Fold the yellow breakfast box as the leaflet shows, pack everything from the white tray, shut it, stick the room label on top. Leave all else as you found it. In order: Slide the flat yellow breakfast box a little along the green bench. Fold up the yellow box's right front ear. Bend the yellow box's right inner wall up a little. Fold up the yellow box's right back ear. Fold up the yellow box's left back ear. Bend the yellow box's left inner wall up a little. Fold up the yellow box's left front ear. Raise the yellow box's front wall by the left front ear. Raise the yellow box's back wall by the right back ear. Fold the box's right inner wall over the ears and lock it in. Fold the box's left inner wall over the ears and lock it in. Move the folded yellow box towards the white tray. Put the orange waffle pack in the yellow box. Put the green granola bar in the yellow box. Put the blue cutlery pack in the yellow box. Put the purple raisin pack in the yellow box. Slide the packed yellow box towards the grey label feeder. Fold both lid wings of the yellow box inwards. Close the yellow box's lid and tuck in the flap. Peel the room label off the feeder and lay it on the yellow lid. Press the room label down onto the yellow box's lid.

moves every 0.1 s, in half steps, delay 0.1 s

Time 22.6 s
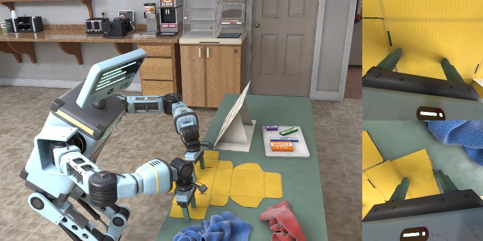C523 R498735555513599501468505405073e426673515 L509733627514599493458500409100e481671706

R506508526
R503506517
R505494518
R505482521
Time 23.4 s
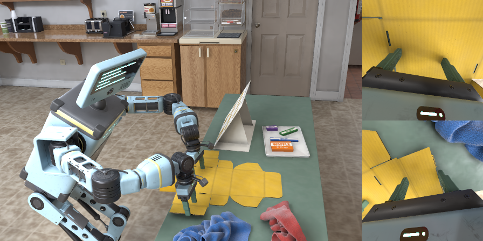C523 R499730559512599499468503405074e429671517 L509733628514599493458499409100e481671706

R508462552
R510468560
R513478562
R519480554
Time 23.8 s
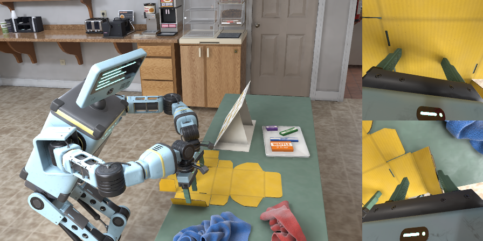C523 R501721567512599500468504405073e433667521 L509733628514599493458500409100e481671706

R536472522e524482529
R556468489e523476530
R572482479e527492538
R582502490e539500556
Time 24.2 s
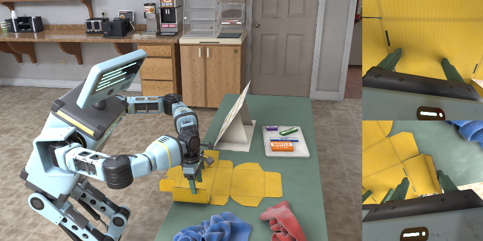C523 R508715572512599501468505406072e438663528 L509733628514599493458500409100e481672706

R580526499e541512564
R575538503499500497500
R557560505499500494500
R539570507497500493500
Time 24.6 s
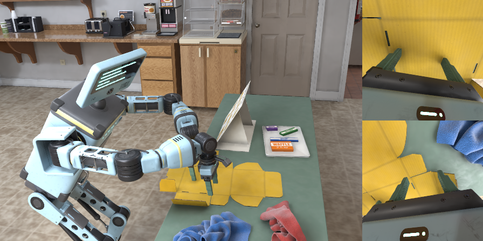C523 R525719571512599502468506406072e447665541 L509733627514599493458499409100e481671706

R519550504
R507518500499500497500
R503502499
hold
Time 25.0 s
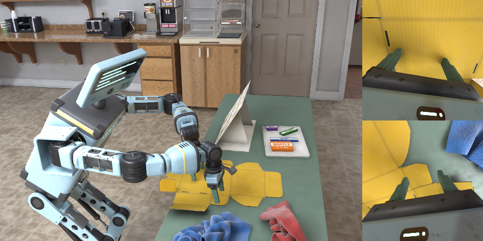C523 R529728572515599501468506406072e449670545 L509733627514599493458499409100e481671706

hold
hold
R504524508
R509544516
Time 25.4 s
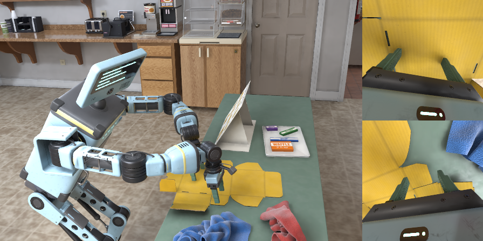C523 R530728572516599501468506406072e449670545 L509733627514599493458500409100e481671706

R507544514500498500500
R505528511
R505516518
R508508527
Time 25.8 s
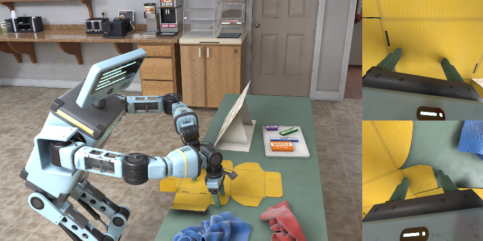C523 R530736575516599501468506405073e450674548 L509733627514599493458500409100e481671706

R506508526
R503504517
R504494519
R504484522
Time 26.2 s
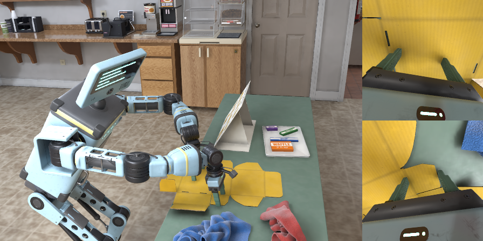C523 R531736577515599499468504405074e451674551 L509733627514599493458500409100e481671706

R503474524
R502470526
R502466533
R505466539507500500500
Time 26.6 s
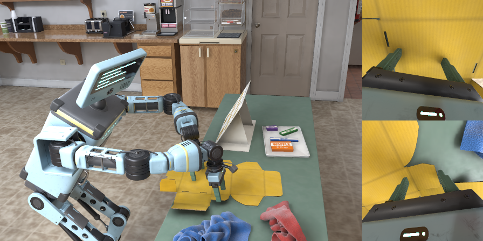C523 R532730578516599499469504405074e452671552 L509733628513599493459500409100e481671706

R505464549521500497500
R507464553535500495500
R508472559542500495500
R509486564542498495500
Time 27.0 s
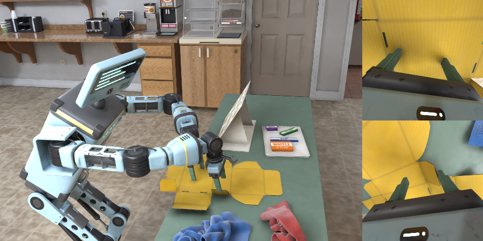C523 R533720586519597512469518407073e452668552 L509733628514599493459500409100e481671706

R508510566541494494500
R509532564539490493500
R508552556534488492500
R507570546527488492500
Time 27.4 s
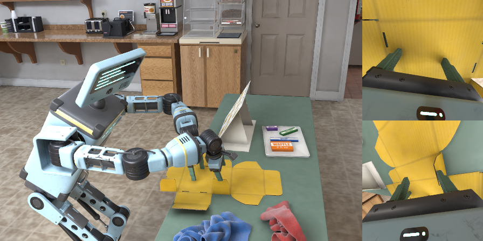C523 R534716599523590537476542413072e451671550 L509733628514599493459499409100e480671705

R508544537520490489500
R504534529507494493500
R503530517
R502518504499498502500
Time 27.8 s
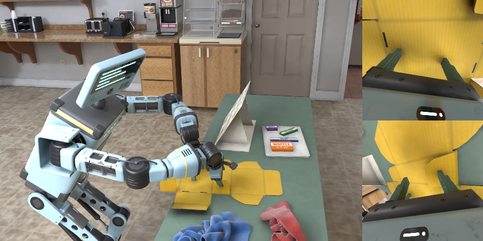C523 R535727606525585547483552416072e451680551 L509733628514599493459499409100e481671706

R499480477488500504500
R491448453475500505500 L504514501
R485438444469500506500 L515486513500498500500
R480450448467500506500 L534454528500494500497
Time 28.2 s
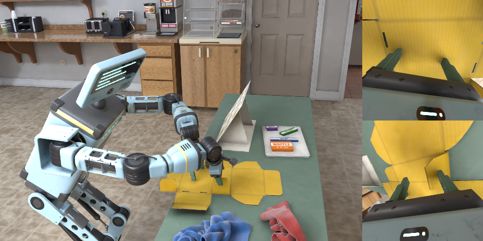C523 R534721599523590537483541410072e451676550 L509733628513599494458500409100e481671705

R472462464467496506500 L556444543498488499500
R464474482469492506528 L570458553497480501497
R457488510471488504500 L579474559496476502500
R452500535473482504500 L586482561494474501497
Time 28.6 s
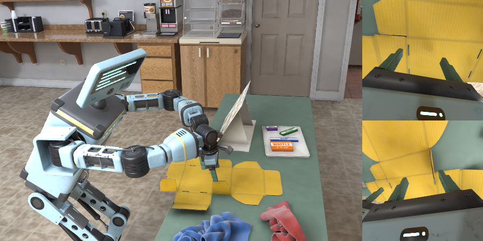C523 R527713593518597515485518403084e450666548 L522723637513599494469498405094e480667710

R446510550478480504500 L586486561496472499500
R443520551482480502500 L581494558497474501497
R444536544487482501500 L565516547497478501500
R447554534492486502500 L546536536498484499497
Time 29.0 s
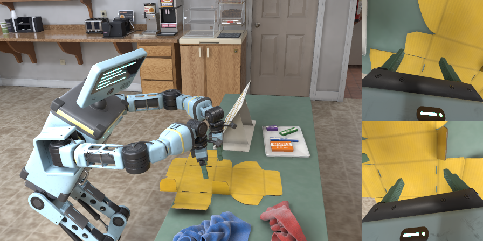C523 R515716604516599502500502400100e451664550 L540721650513599493488495401088e480667711

R460572523 L524530521
R474576514500496500500 L507510507500498500497
R487550505e497518493 L500500500500500500500
L499500497501500498497
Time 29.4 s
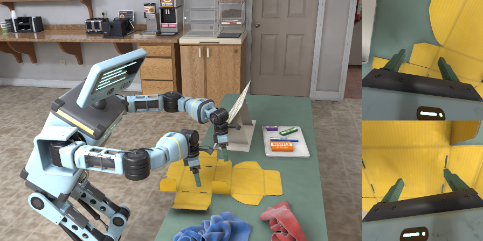C523 R508730608515599500505500400100e451670549 L545726654513599493494494400082e480670710

hold
L500500500500500500497
R500500500
L500502500500500500497
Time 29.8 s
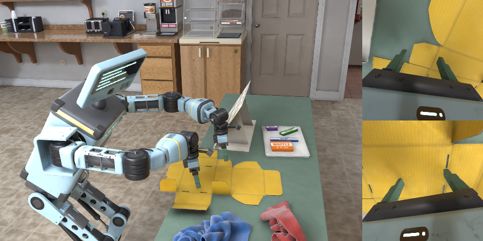C523 R507731608515599501505500400100e451670549 L545726654514599493494494400076e480670710

hold
R498500499 L500502500
hold
hold
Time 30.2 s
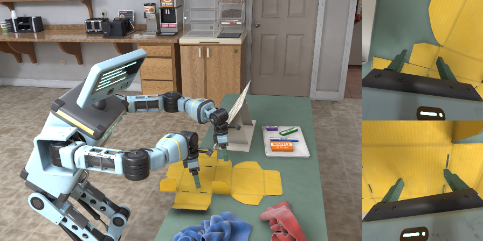C523 R507731608515599501505500400100e451670549 L545726654514599493494494400073e480670710

hold
R501518506500496500500 L496522502500498500500
R500534510500494500500 L492542504500496500500
R500536507 L495542504
R501524503 L498526496500498500500
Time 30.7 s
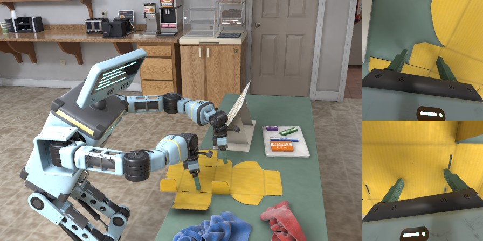C523 R507735609515599501508500400100e451672549 L544731654514599494495494400073e480672711

R500522500 L498514482
L498506472
L498506472
L500504483497500501497
